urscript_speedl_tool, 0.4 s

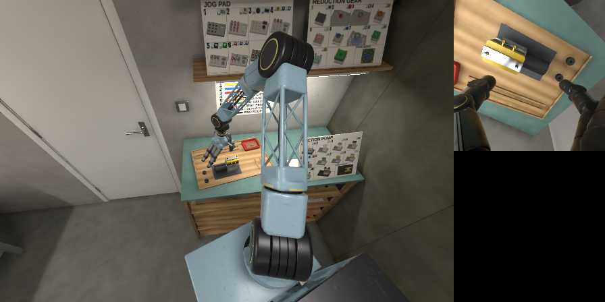R -28 854 723, 0 100 -1, -77 -1 -64, 112, tips 0 -71 176, 30 125 157, 0 64 178, -30 122 160. Camera 1917, 0 75 66, 100 0 0

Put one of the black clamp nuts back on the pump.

speedl(in_tool([-0.061, 0.103, 0.004, 0.01, 0.01, -0.82]), a=5)
rq_move(116)
set_thumb([0.000, 0.024, 0.001])
set_index([0.000, 0.000, 0.000])
set_middle([0.000, -0.036, 0.000])
set_ring([0.000, 0.000, 0.000])
